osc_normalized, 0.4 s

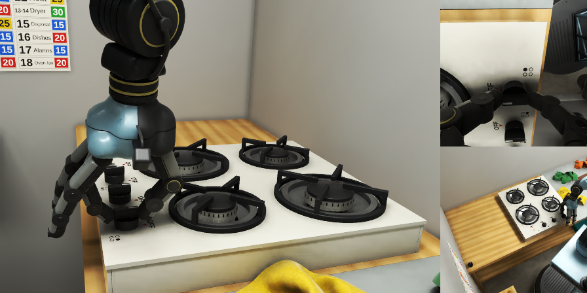R 362 -220 91, 4 21 -98, -92 39 5, 30, tips 0 -26 175, 30 94 177, 0 27 178, -30 94 176. Camera 110 -737 365, 60 74 -30, 78 -62 4

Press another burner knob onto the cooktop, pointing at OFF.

[0.000, 0.000, 0.000, 0.000, 0.000, 0.000, 0.58, 0.000, -0.075, 0.017, 0.000, 0.000, 0.000, 0.000, 0.110, 0.031, 0.000, 0.000, 0.000]
